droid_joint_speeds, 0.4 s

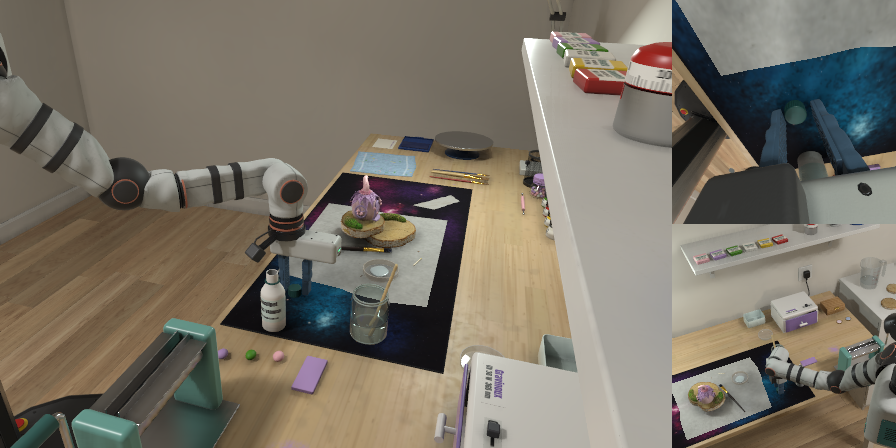R joints 38 4 53 3 -91 -47, 513 -258 24, 0 0 -100, 70 -71 0, 33. Torso joints 777. Camera 189 -1035 585, 43 78 -45, 88 -47 2

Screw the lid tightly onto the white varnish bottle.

[0.02, 0.00, -0.05, 0.00, 0.03, 0.00, 0.66, 0.000]
